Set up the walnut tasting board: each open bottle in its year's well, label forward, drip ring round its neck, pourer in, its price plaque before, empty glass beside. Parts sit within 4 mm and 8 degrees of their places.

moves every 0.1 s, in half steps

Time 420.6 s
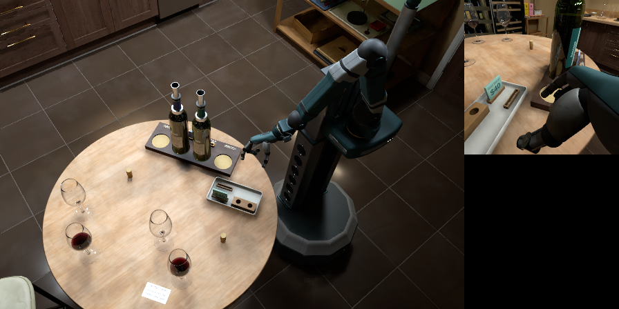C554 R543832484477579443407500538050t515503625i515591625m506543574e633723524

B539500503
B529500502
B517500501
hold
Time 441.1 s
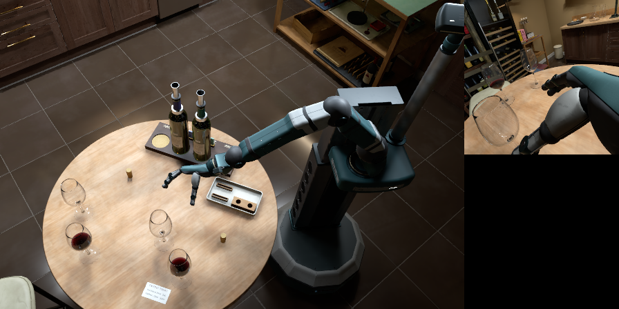C554 R473807432454557432417500556096t515488623i521606624m504607625e599740473

hold
hold
hold
hold
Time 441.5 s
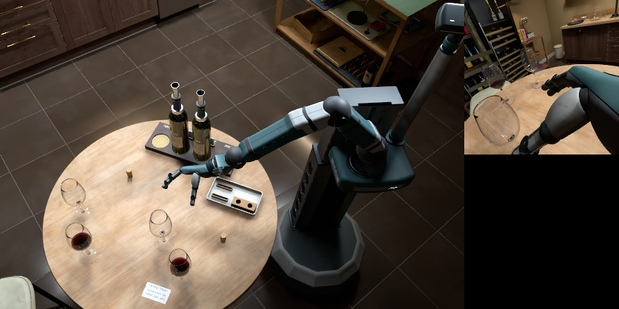C554 R473807432455557432417500555096t515488623i521606624m504607625e599740472

hold
hold
R492506489500498500500t500501500m500499500
R482516476
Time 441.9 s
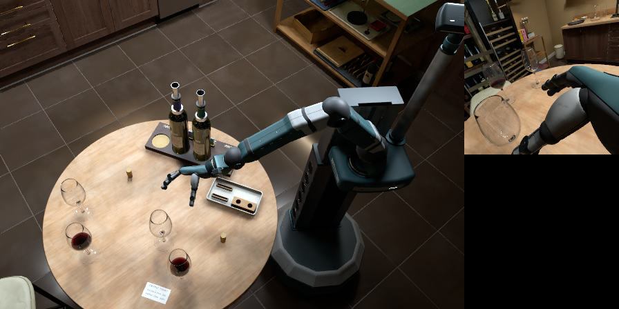C554 R472808430455557431416500555096t515489623i521606624m504606625e598741472

R471526462500496500500i500499501
R463534452500494500500
R457540440500494500500
R458542438500494500500
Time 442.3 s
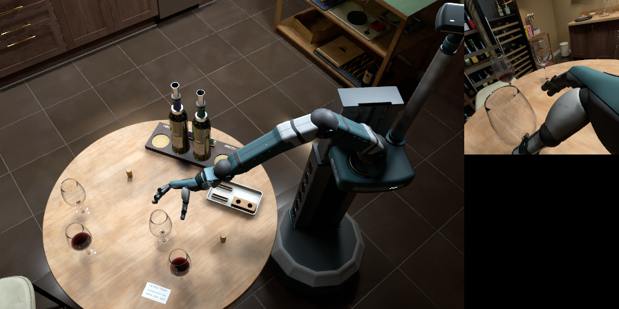C554 R464815419458558430414500551096t515489623i521605624m504606625e590750467

R465538444500494500500
R475530455499496502500
R482524467499496502500
R487518476
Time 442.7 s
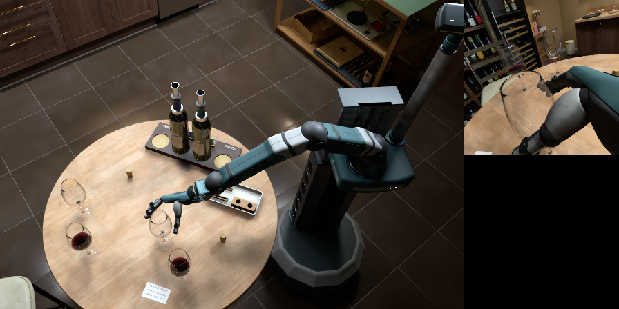C554 R459822410461558428412500548096t515489623i521605625m504606625e583760462

R493510488
hold
hold
hold
Rt500503501i500497501m500498500
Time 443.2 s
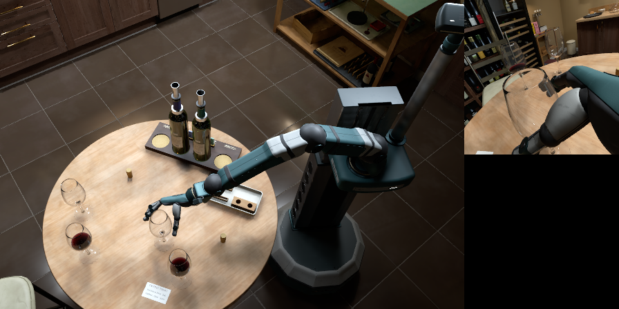C554 R458822409461557428412500548096t515489623i521605625m504606625e582762461

Rt500510501i500493501m500495500
Rm500495500
Ri500495500m500495500
Rt500505500i500497500m500495500
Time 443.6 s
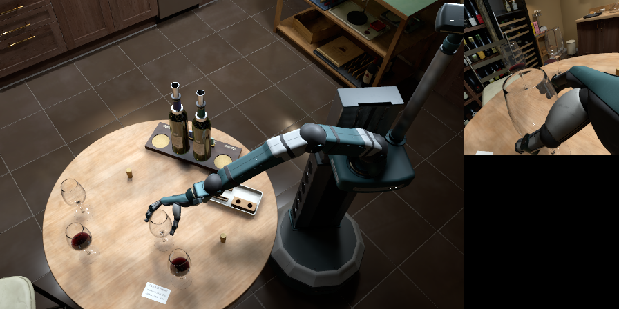C554 R458822409461557428412500548085t515499624i521597626m504600625e582762461

Rt500506500i500496500m500495500
Rt500507500i500496500m500495500
Rt500506500i500496500m500495500
Rt500501500i500496500m500495500
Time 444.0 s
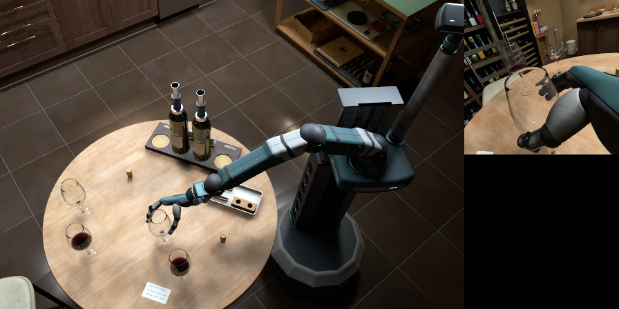C554 R458822409461557428412500548073t515505624i521592626m504594625e582762461

Ri500496500m500495500
Ri500501500m500495500
Rm500495500
Rm500495500
Rt500508501i500496500m500499500
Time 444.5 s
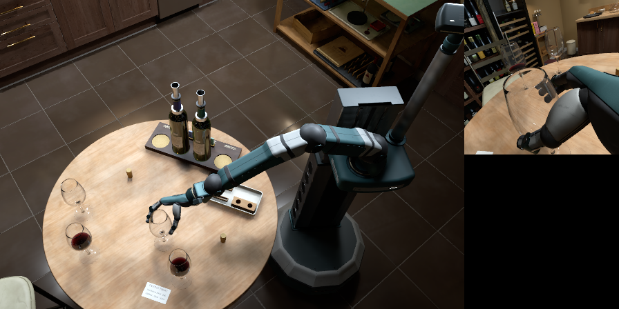C554 R458822409461557428412500548073t515503624i521593626m504588625e582762461

Rt501518500i500489500m500497500
Rt501527498i500484500m500494499
Ri499485500m500491499
Rt500525498i499484500m500490499
Rm500489499
hold
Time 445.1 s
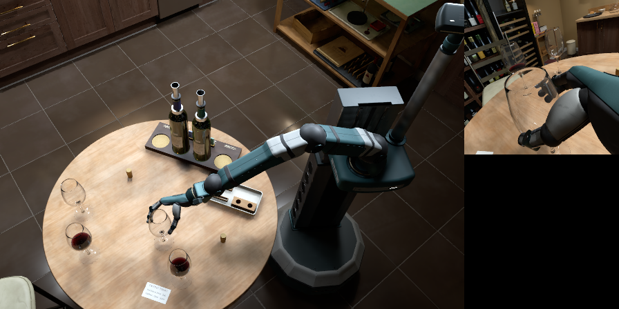C554 R458822409461557428412500548068t515506625i521589626m504589625e582762461

Rt501525497m501490499
hold
R500490500
R500474500
R500452500
R502438501
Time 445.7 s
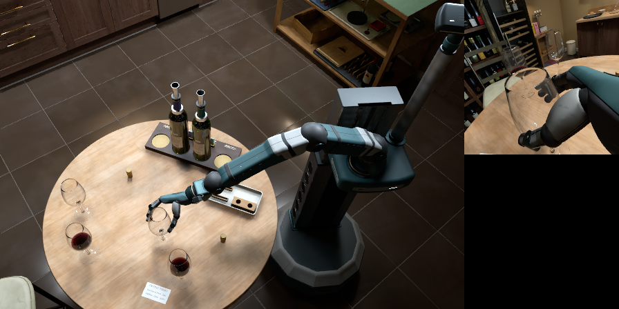C554 R458817409461557428412500548068t515506624i521589626m504589625e583760462

R505440504
R509456509
R524470524500502500500
R541478544500504500500
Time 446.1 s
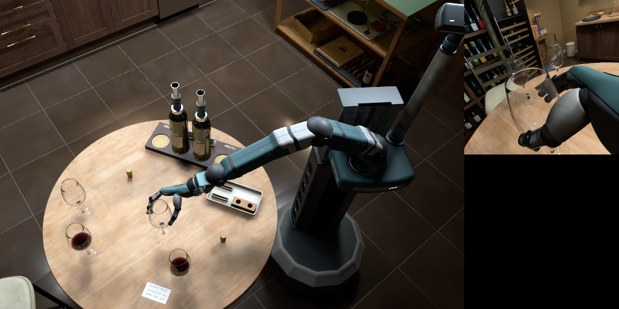C554 R460808412460557428413500549068t515506624i521589626m504589625e587754464

R560486561500506500500
R570494572500508500500
R573500580500508500500
R575504581500510500500
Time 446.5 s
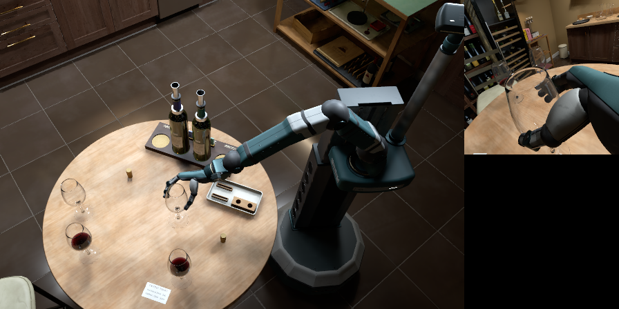C554 R474806427456557430415500553068t515506624i521589626m504589625e599740471

R576504584501510498500
R573504585501510498500
R567504589501512498500
R563506591501514498500
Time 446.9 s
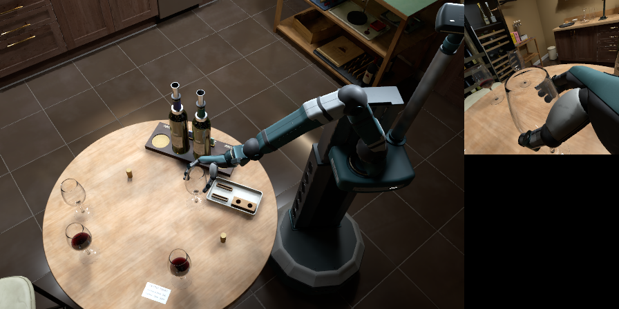C554 R489807445450557434420500560068t515506624i521589626m504589625e611731478

R560506594500516500500
R554504598500516500500
R548502600501518498500
R545502603501518498500
